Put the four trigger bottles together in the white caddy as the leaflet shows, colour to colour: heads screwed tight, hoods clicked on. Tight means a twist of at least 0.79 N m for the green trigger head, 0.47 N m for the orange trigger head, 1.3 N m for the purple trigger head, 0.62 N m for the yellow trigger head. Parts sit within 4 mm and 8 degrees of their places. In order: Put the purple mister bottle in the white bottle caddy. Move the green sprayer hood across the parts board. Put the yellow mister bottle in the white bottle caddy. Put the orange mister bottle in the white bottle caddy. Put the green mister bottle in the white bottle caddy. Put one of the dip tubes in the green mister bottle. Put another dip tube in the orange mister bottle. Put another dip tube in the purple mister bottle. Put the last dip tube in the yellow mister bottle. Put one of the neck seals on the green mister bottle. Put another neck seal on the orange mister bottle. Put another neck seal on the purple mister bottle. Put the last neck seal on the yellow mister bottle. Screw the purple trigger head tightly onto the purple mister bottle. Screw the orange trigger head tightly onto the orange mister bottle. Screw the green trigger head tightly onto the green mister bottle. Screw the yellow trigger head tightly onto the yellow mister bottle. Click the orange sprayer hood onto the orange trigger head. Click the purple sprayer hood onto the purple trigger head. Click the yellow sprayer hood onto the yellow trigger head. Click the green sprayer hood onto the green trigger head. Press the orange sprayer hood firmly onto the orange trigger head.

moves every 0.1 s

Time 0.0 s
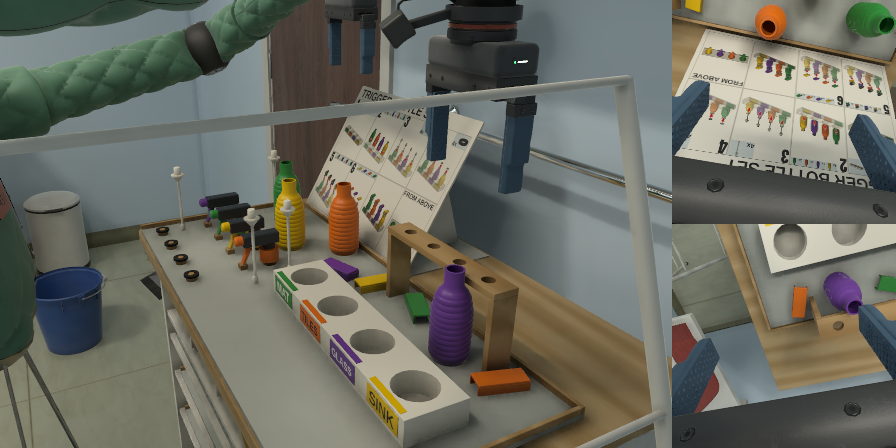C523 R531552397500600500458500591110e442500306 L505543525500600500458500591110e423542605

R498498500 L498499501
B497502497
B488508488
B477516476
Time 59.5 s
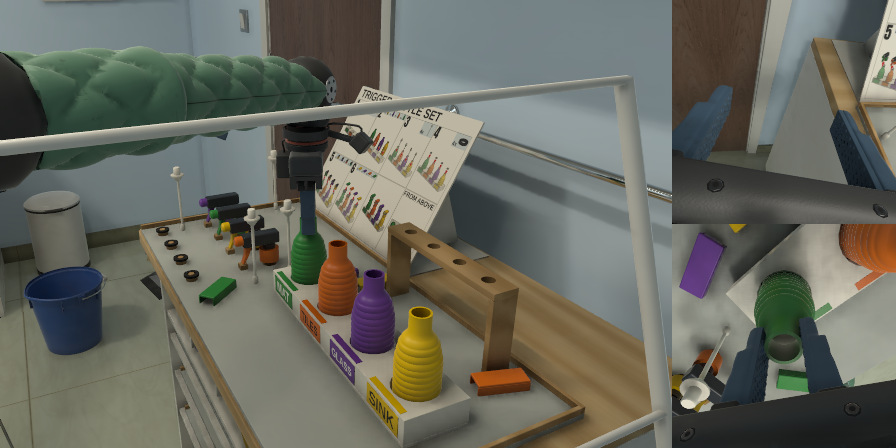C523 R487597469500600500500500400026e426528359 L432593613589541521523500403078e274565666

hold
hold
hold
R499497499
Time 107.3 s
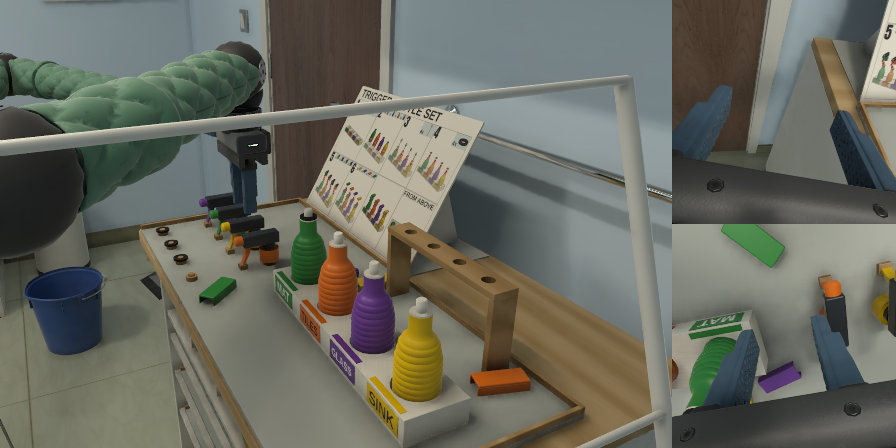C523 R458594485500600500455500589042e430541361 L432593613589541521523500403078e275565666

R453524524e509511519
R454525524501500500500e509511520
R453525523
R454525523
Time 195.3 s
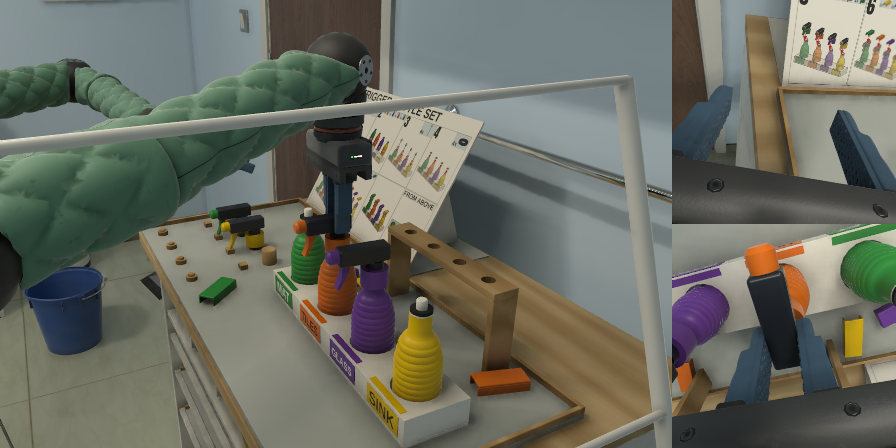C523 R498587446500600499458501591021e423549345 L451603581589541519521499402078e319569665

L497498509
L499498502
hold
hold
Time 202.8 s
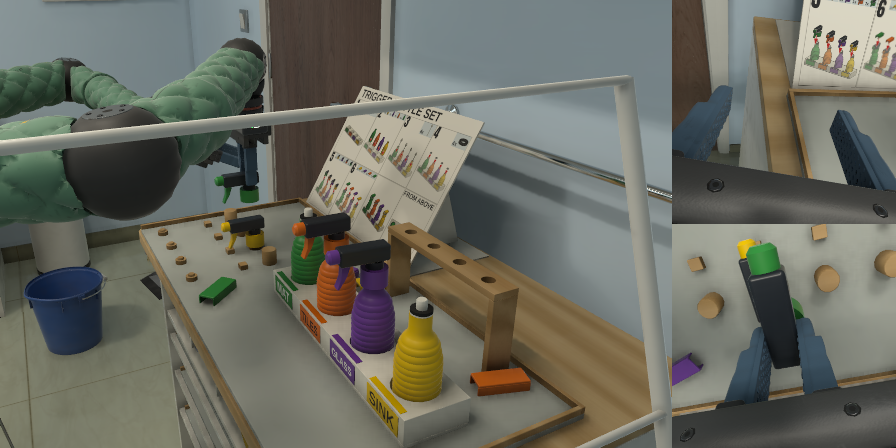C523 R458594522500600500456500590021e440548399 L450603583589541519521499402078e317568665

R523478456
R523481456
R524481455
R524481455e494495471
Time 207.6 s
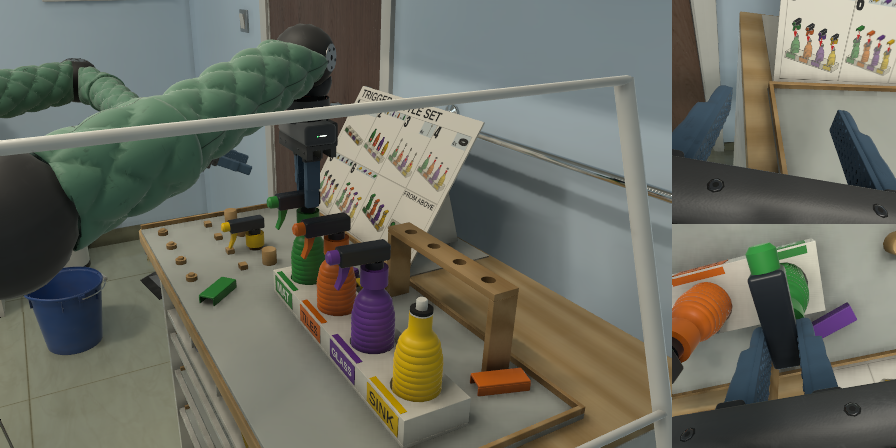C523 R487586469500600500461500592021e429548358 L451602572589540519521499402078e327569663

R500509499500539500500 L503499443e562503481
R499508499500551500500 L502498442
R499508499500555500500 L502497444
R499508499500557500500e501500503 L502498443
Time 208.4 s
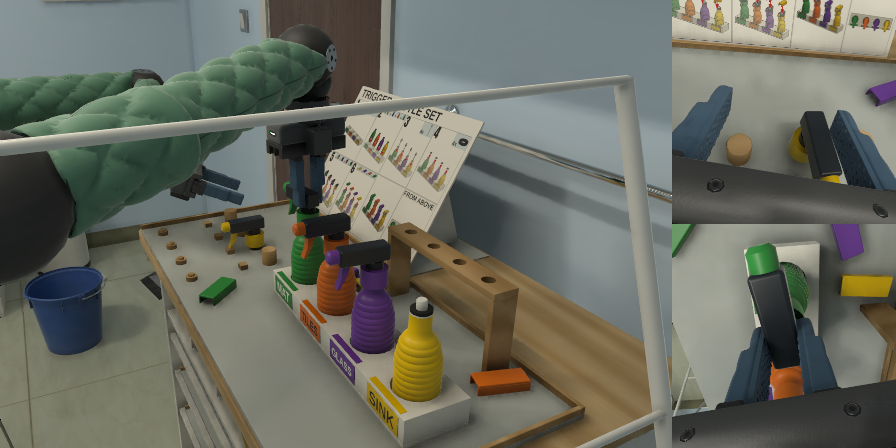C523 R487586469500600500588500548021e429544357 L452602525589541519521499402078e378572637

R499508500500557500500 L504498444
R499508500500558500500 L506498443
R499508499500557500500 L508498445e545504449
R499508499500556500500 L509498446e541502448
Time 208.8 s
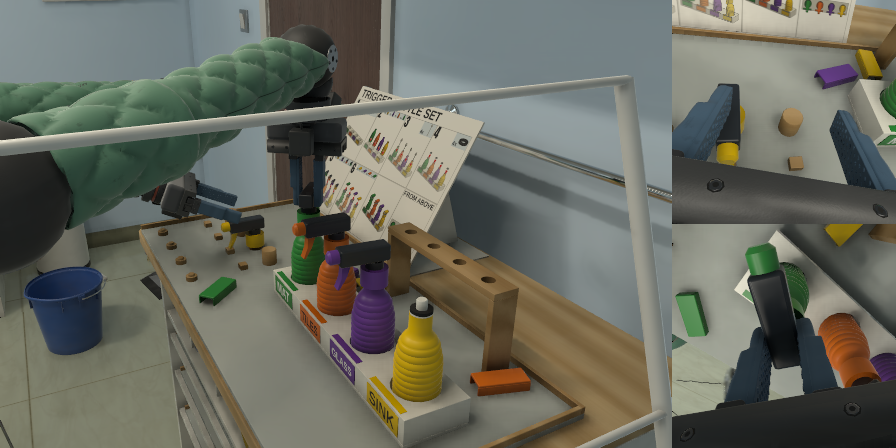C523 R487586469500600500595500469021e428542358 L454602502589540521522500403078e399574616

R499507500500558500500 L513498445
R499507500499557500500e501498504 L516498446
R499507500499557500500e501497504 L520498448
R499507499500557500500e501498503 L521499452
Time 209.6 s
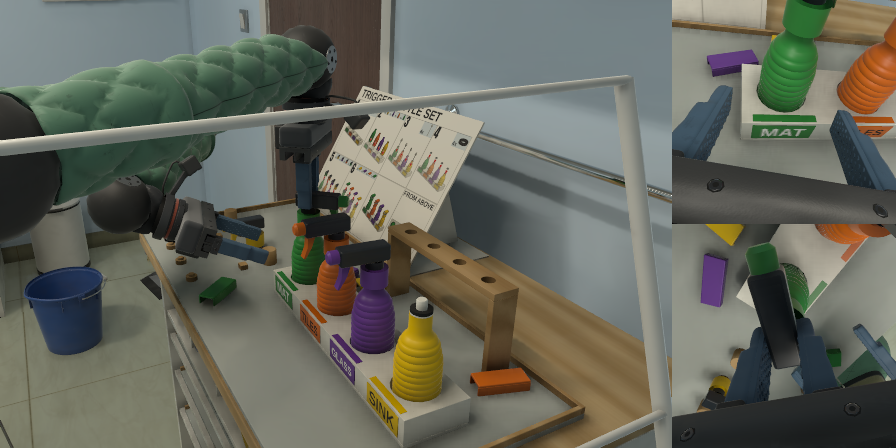C523 R487586469500600501462501407021e427536358 L470602465589541521523500403078e419575579

R499507500499557500500e501496505 L518504503
R499507500499558500500e501495505 L518504505
R499507499500558500500e501495505 L518504505
R499506499500553500500 L518505505
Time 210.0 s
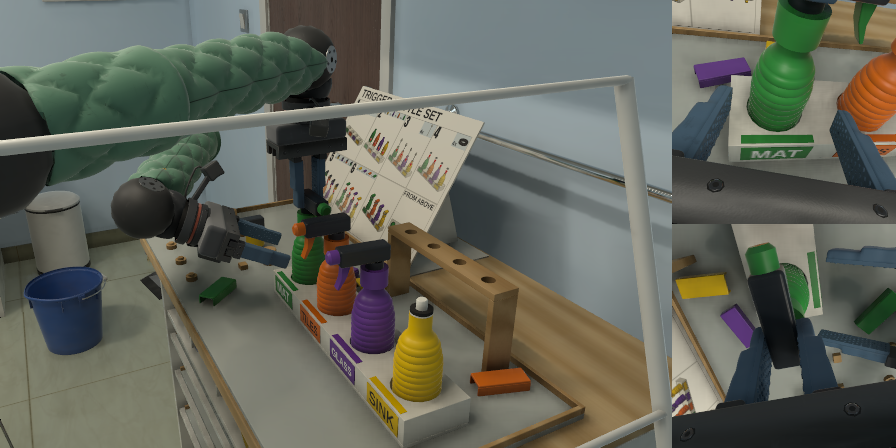C523 R487587469500600500407500464021e426531358 L478605466589540521522500403078e419576580

R499502499499534500500 L518505506
R499499499499512501500 L518504506
R498498500499492501500 L517504506
R497498500500477500500 L515503505
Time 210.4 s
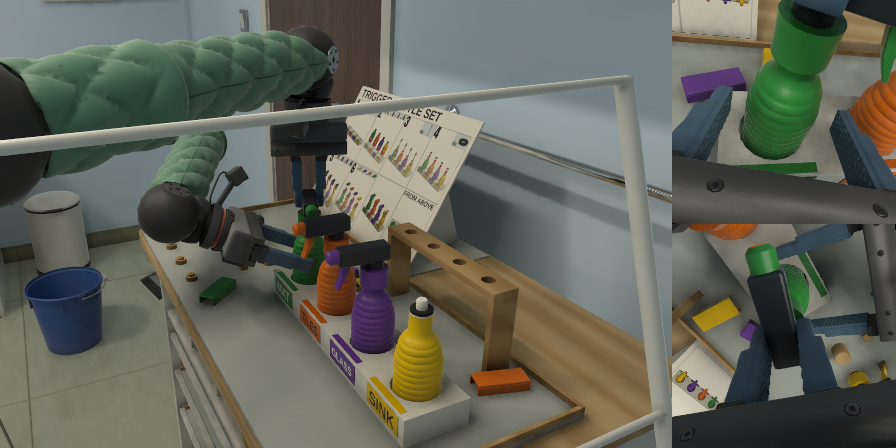C523 R487587468499600500401500487021e426530358 L487608468589541521522500403078e418577581

R498498501500463499500 L508500503
R498498501500453500500
R499498501500448500500
R499499501500448500500e505511505
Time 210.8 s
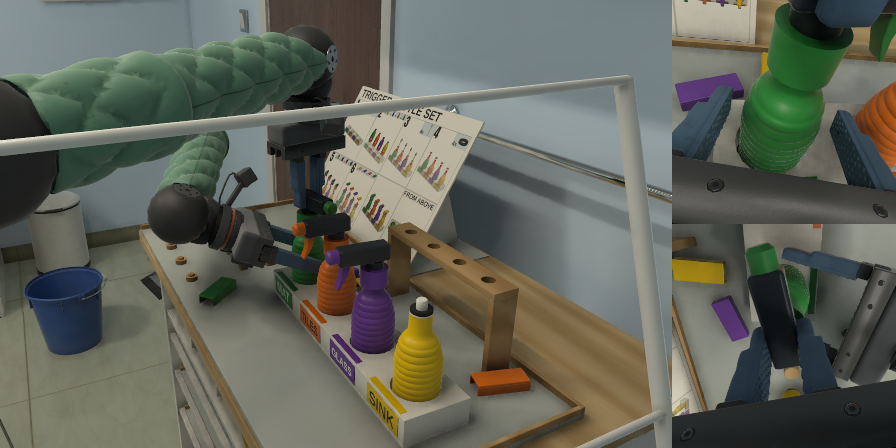C523 R487586469500600500428500431021e427534357 L489608469589540520522500402078e418577581

R499498501500446500500
R498498501500447500500
R498499501500446500500
R499499501500447499500 L499499501
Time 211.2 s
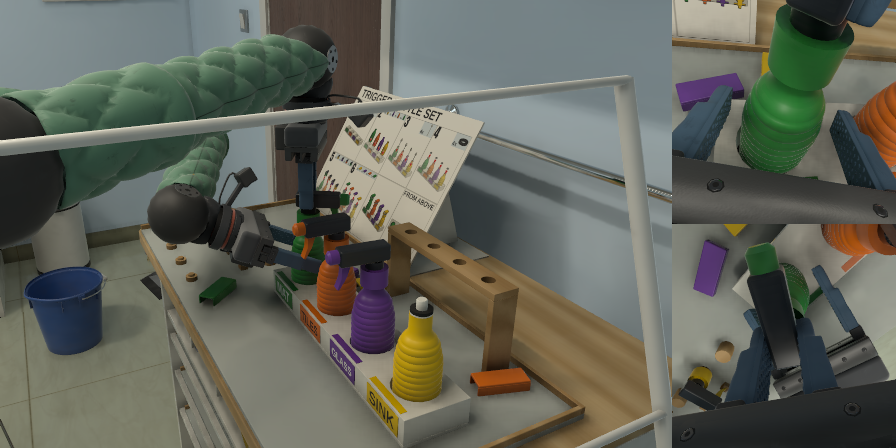C523 R487586469499600500498500400021e427537357 L489608469589540520522500402078e418577581

R499498501500447499500e504510505
R499498501500446500500
R499498501500447500500
R499499501500447500500
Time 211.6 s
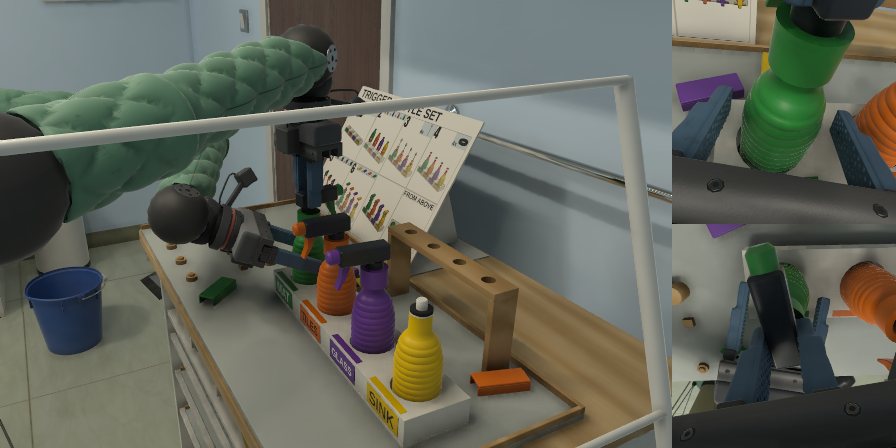C523 R487586469500600500568500427021e428540357 L489608469589540520522500402078e418577581

R498499501500447500500e504509505
R498498501500447500500
R498498501500447500500
R499499500500446500500
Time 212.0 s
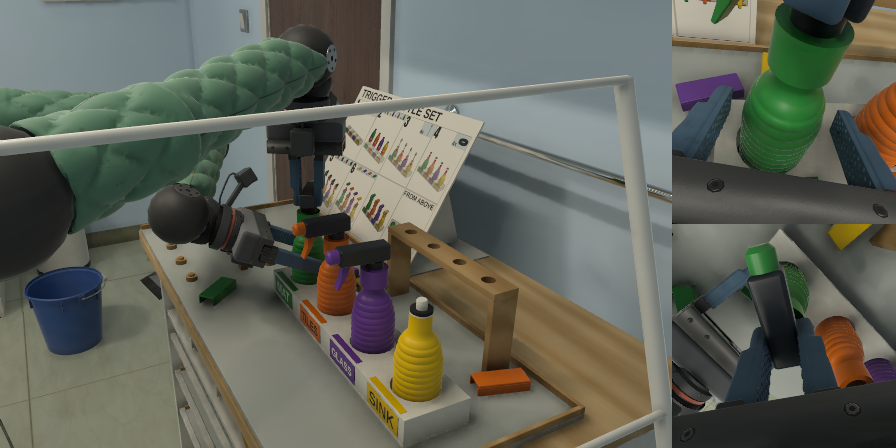C523 R487586469500600500600500496021e428543357 L489608469589540520522500402078e418577581

R499499501500447500500e504509506
R499499501500446500500
R499498501500447500500
R499498501500447500500
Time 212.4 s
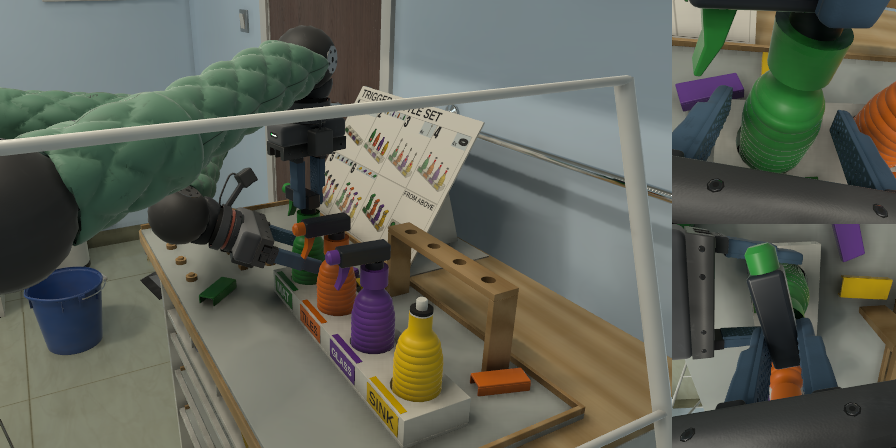C523 R487586468500600500575500566021e429545357 L489608469589540520522500402078e418577581

R499498501500446500500e504507507
R498499501499446500500
R498498501500446500500
R498499501500447500500
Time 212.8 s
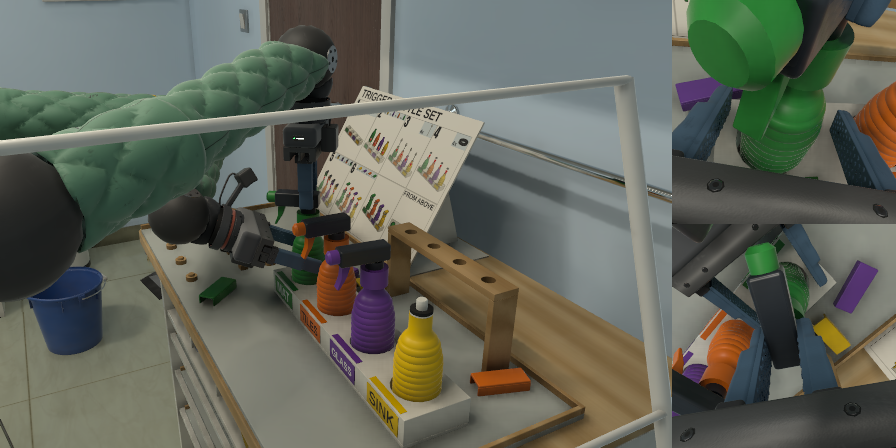C523 R487586469500600500507500600021e429547358 L489608469589540520522500402078e418577581

R499498501500446500500
R499498501500451500500e503505506
R499500501500469500500
R499501500
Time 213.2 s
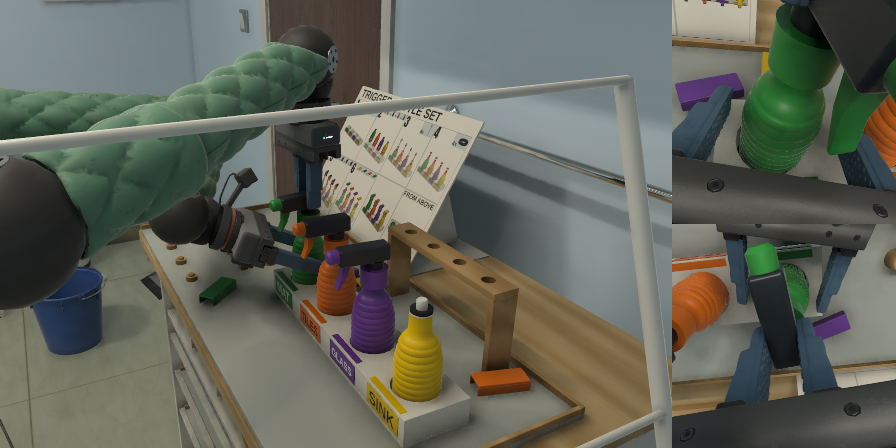C523 R487587469500600500444500583021e429549358 L489608469589540520522500402078e418577581

R498501501500498500500
hold
R499501501
hold
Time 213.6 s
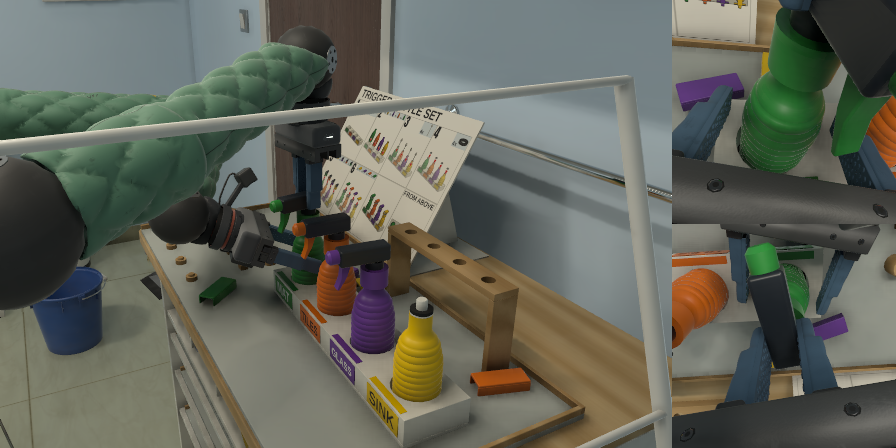C523 R487587469500600500443500582021e429549358 L489608469589540520522500402078e418577581

hold
hold
L498499502
hold
L499499502
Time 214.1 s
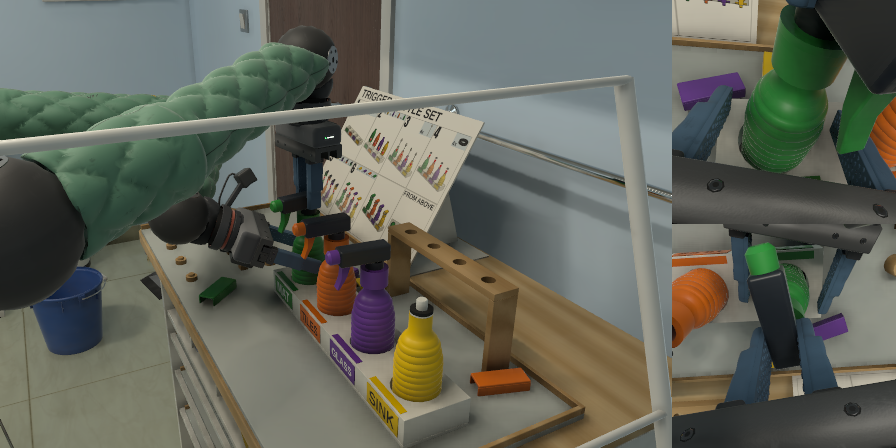C523 R487587468500600500443500582021e429549358 L489608469589540520522500402078e418577582

hold
L499498501
hold
L499498501500500500460
L499498501500500500460
L499498501500500500460
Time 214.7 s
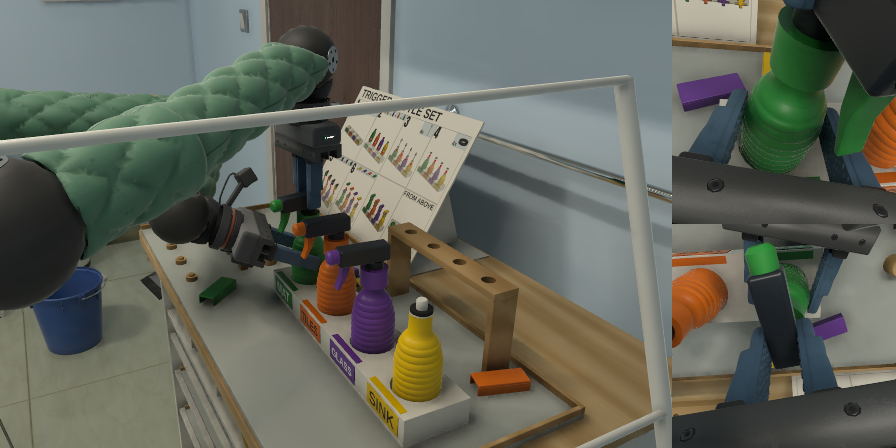C523 R487587469500600500442499582021e429549358 L489608469589541520522500402055e418577582

L499499501500500500460
L499499501500500500490
L499499501500500500490
R499504500 L499499501500499500490
R499509501
R499512501499512500500
R499512501499533500500
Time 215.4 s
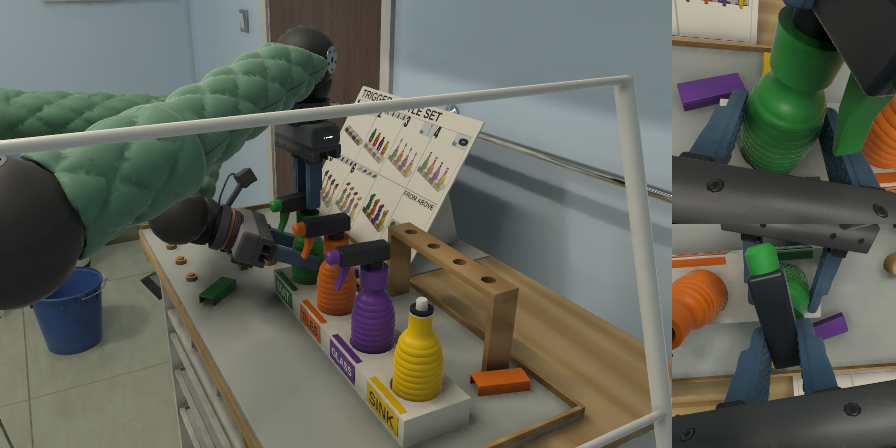C523 R487587469500600500447500585021e430549358 L489608469589540520522500403055e418577582

R500512500500549500500 L499498501
R500512500500556500500
R499512500500556500500e501504501
R499512500499556500500e501502502 L499498501500500500500
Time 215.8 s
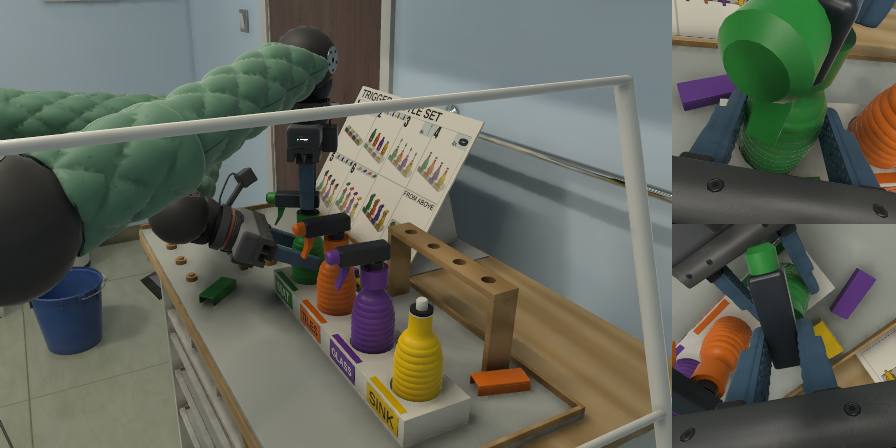C523 R487587469500600500517500598021e429548358 L489608469589540520522500403055e418577582

R499511500499555500500e501502502
R499511500499556500500e502503504
R499511500499556500500e502505503
R499511500499556500500e502505503
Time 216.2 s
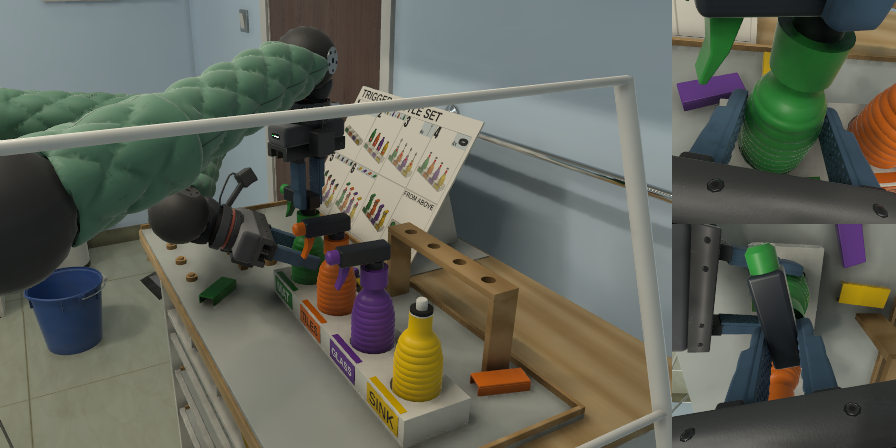C523 R487587469500600500582500557021e429546358 L489608469589541520522500402055e418577582

R499511500499556500500e502502504
R499511500499555500500e501500503
R499511500499556500500
R499511500499556500500
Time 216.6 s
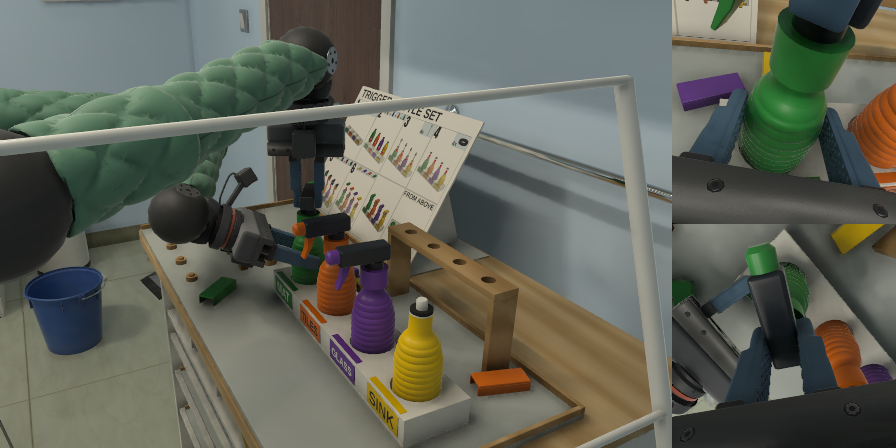C523 R487587469500600500598500482021e429543357 L489608469589541520522500402055e418577582

R499511500499555500500
R499511500499556500500
R499511500499556500500
R499510500499555500500e502499505
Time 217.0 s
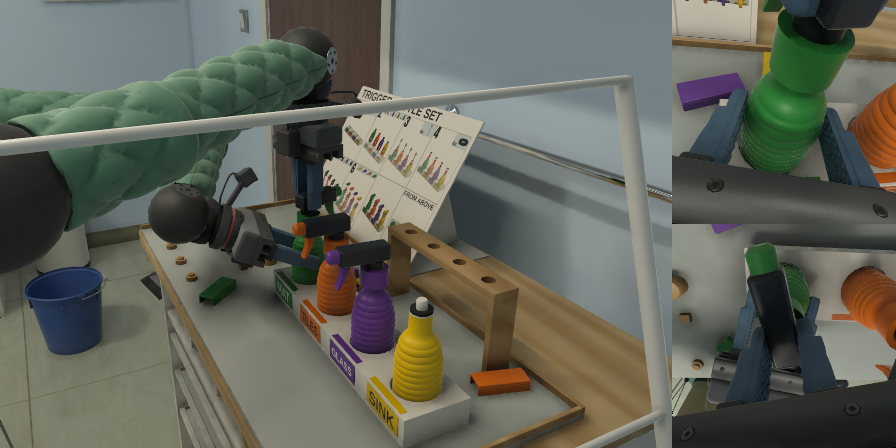C523 R487587469500600500557500418021e428542357 L489608469589541520522500402055e418577582

R499510500499556500500e501499503
R499510500499556500500e502499505
R499510500499555500500e502500505
R499510500499556500500e502500505
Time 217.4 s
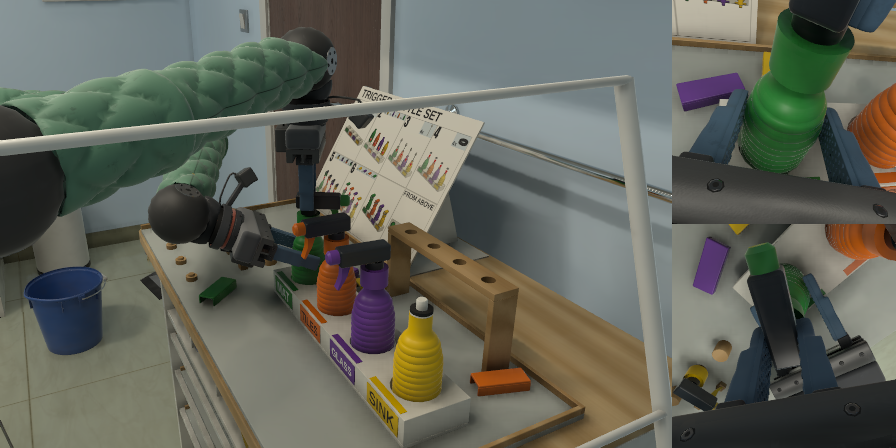C523 R487587469500600500482500402021e428538357 L489608469589541520522500402055e418577582

R499510500500549500500e502502504
R499510500500535500500
R499510500499525500500
R499510500499522500500
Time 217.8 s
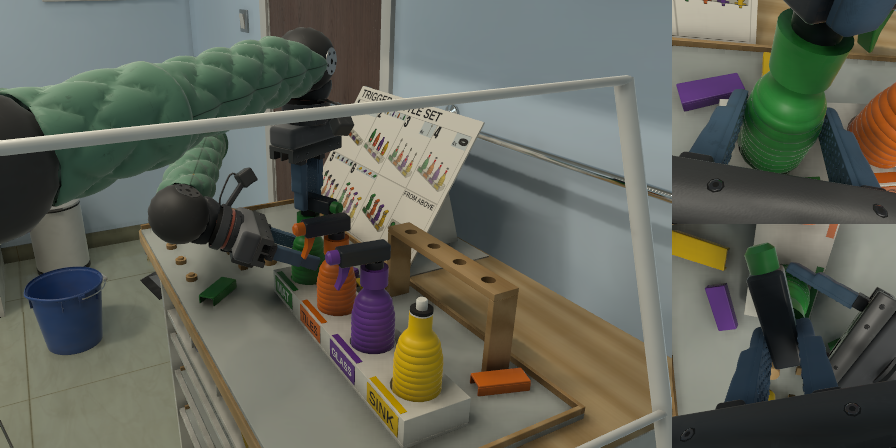C523 R487587469500600500434500425021e427536358 L489608469589540520522500402055e418577582

R499510500500521500500
R499510500500521500500
R499510500500522500500
R499510500500522500500
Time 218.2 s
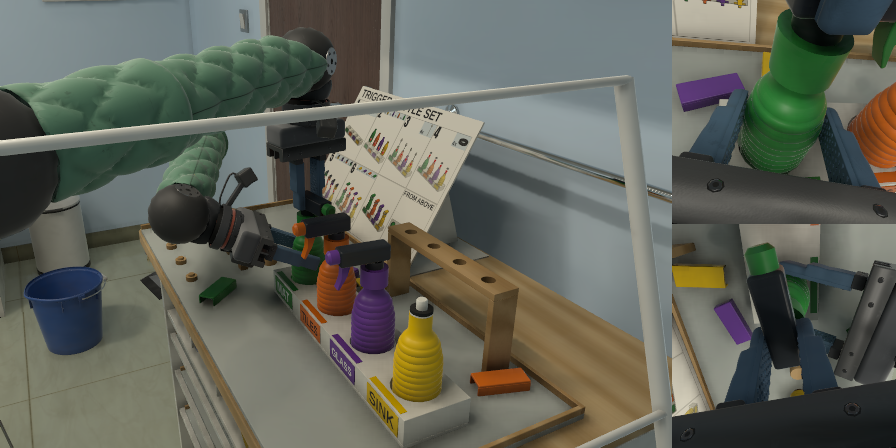C523 R487587469500600500416500446021e427535358 L489608469589540520521500402055e418577582

R499510500500522500500
R499510500499523500500
R499510500499521500500
R499510500500516500500
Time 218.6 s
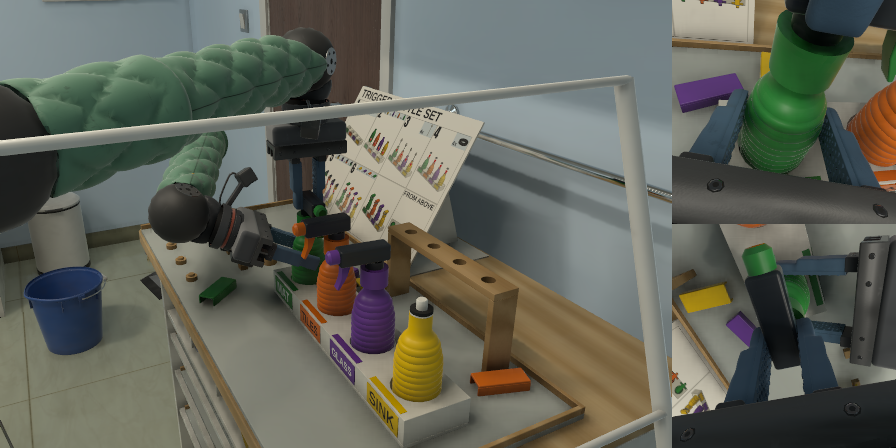C523 R487587469500600500405500469021e427534358 L489608469590540518520500402055e418577583

R499499501500496500500 L499499501500500500500
hold
hold
hold
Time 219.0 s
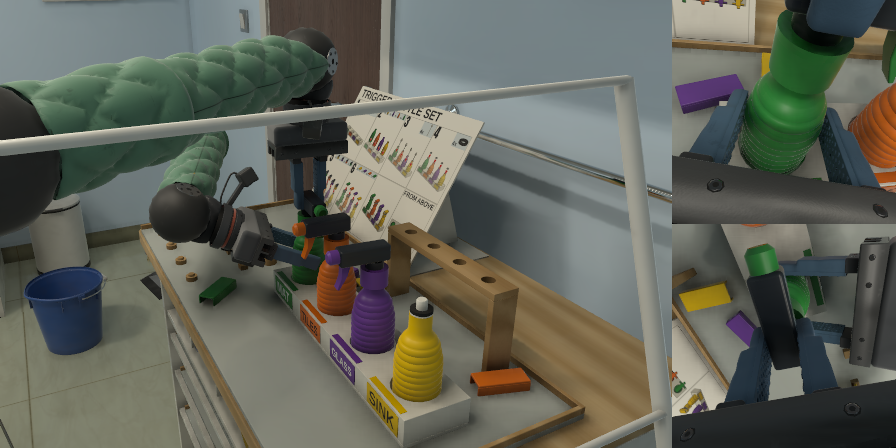C523 R487587469500600500406500466021e427535358 L489608470590540519520500402055e418577583

hold
L498499500499500500523
hold
hold
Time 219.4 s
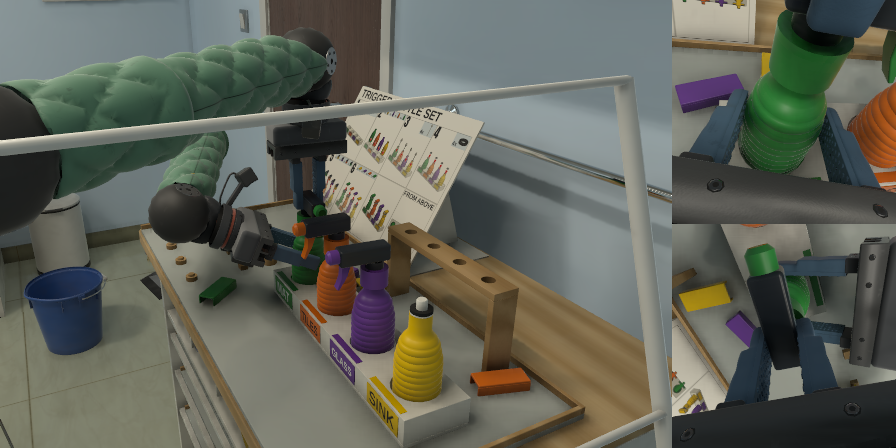C523 R487587469500600500406500466021e427534358 L489608469590540519521500402059e418577583

hold
hold
hold
L495497500
R499498502 L484494497
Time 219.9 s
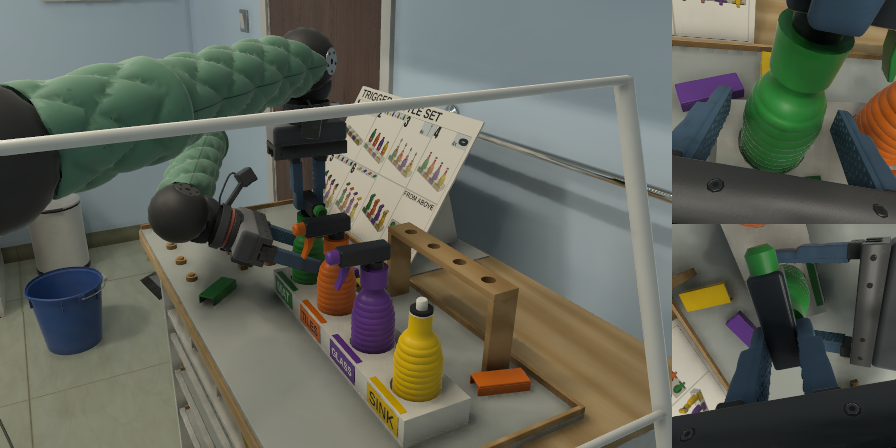C523 R487587469500600500406500466021e427534358 L488608469590541518520499402078e418577583

R498498502500492500500 L474491495
R498498502500472500500 L467489493
R499498501500454500500 L464488494
R499499501499447500500 L463489498
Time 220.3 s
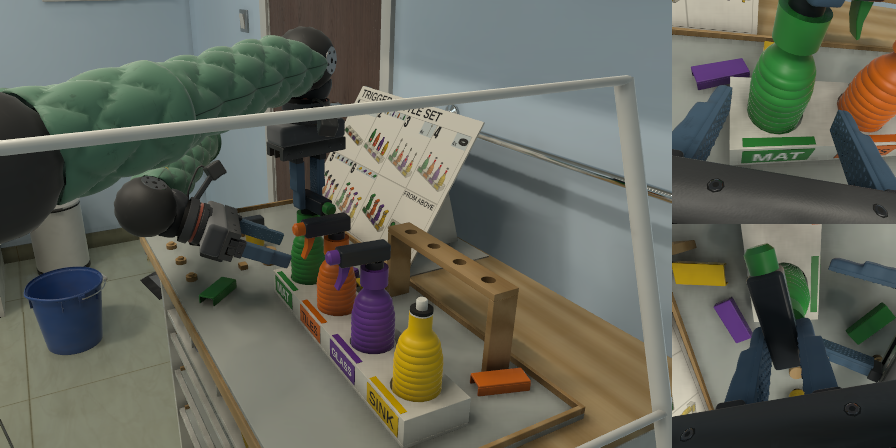C523 R487587469500600500425500434021e427536358 L476604467590540518520499402078e418576582

R499499501499446500500e504510505 L464491509
R498499502500446500500 L467495528
R498498502500445500500 L470497546
R499498501500445500500 L473499557
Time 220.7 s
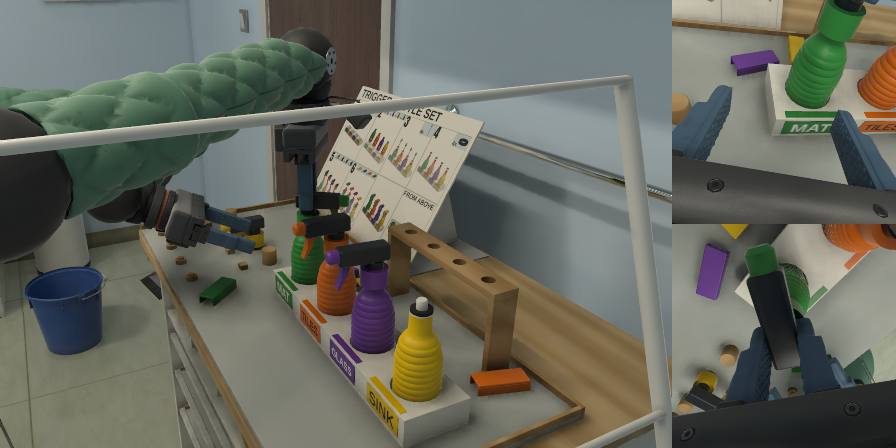C523 R487587469500600500494500400021e428539358 L462602477590540518520499402078e413576592

R499498501500444500500e504511504 L475500562
R499499500500445500500 L480500564501499500500
R499498500499446500500 L486499563e455495559
R499499500499446500500 L491499564500499500500e450494557
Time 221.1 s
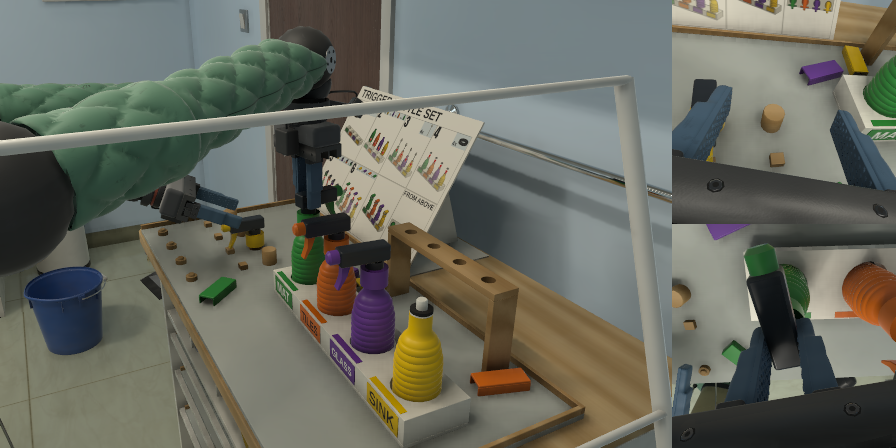C523 R487587469501600500568499426021e428542358 L455602503590540519520500402078e397574617

R499499500500445500500 L494499565
R499499500500445501500e504509506 L496499566
R499498500500445501500 L498499566500499500500
R499498500500446500500 L498499564
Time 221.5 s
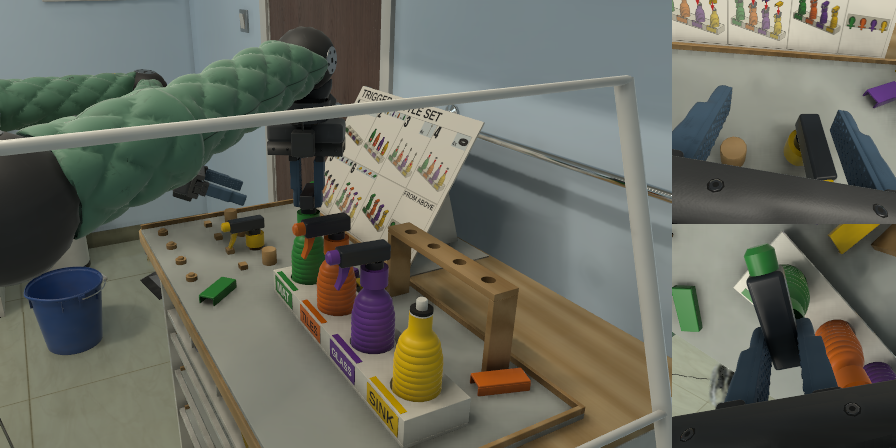C523 R487587470500600500600500498021e429545358 L454602531589540519521499402078e372572641

R499499499500446500500 L499499563
R499499499500446500500e504507507 L499499562
R499499498500445500500 L499499555500499500500
R499499498499446500500 L499498541
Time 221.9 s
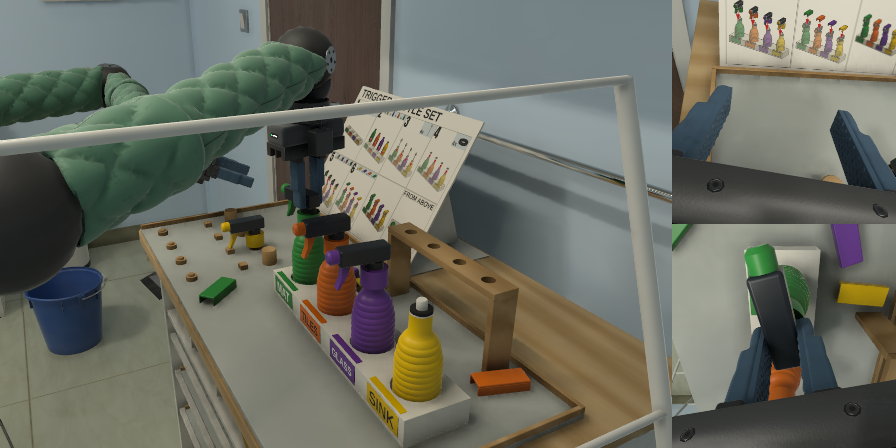C523 R487587470501600500572500570021e429547358 L454602557589540520522499402078e346571656

R499499498499446501500 L500498526e477495509
R500499499500446501500 L500499512e491497503
R500499499500445500500
R499499498500445500500
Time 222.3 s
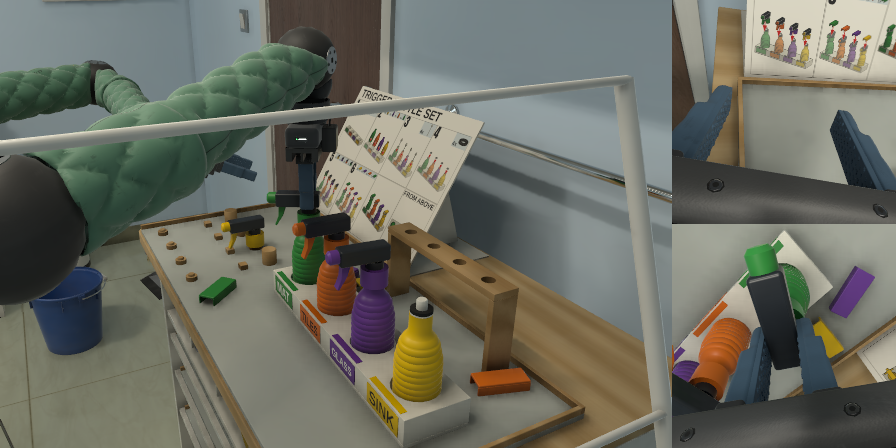C523 R487587470500600499500501600021e430549358 L454602564589540520522499403078e338569659

R498498499500453500500e503505506
R499498499500473500500
R499498499
R499499499500499500500
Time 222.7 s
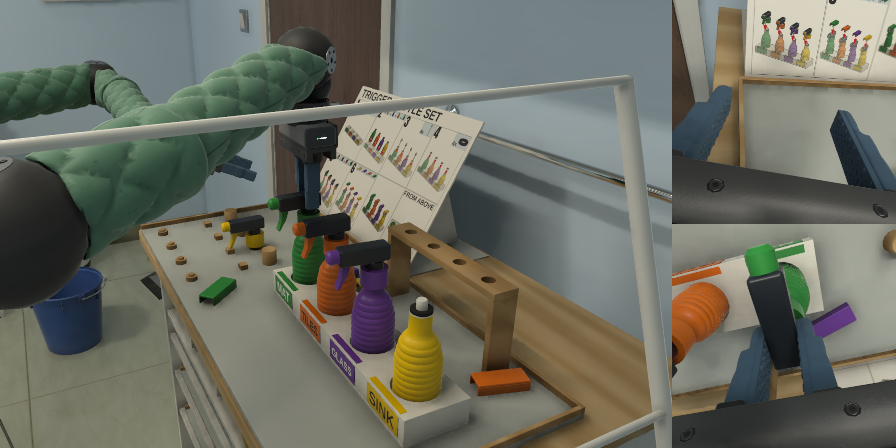C523 R487587470500600499458501591021e430550358 L454602564589540520523499403078e338569659

hold
hold
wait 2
L499498498
L499498497
